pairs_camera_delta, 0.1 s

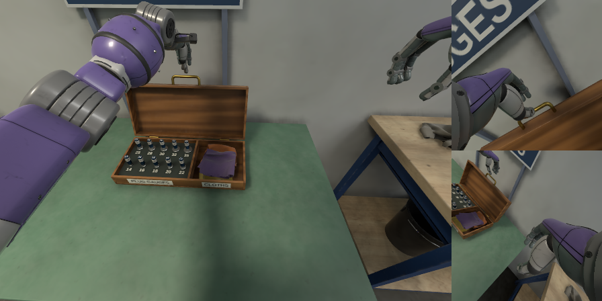R 347 -123 344, -1 70 72, -27 -69 67, 46, tips 15 16 124, 21 78 125, 4 78 125, -12 77 122. L -138 -299 647, 2 45 89, -5 89 -45, 23, tips 15 -28 124, 21 -65 125, 4 -65 125, -13 -66 122. Base. Head 3 46. Camera 570, 0 -70 -72

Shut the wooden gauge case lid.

R: position x=+0 y=+0 z=+0 grip=+1 thumb thumb_x=+0 thumb_y=-1 thumb_z=+0 index index_x=+0 index_y=+0 index_z=+0 middle middle_x=+0 middle_y=+0 middle_z=+0 ring ring_x=-1 ring_y=+1 ring_z=+1 | L: position x=+0 y=+3 z=+5 grip=-1 thumb thumb_x=+0 thumb_y=+0 thumb_z=+0 index index_x=+0 index_y=+0 index_z=+0 middle middle_x=+0 middle_y=+0 middle_z=+0 ring ring_x=+0 ring_y=+0 ring_z=+0 | base forward=+0 left=+0 turn_left=+0.0 | head pan=+0.1 tilt=+0.0
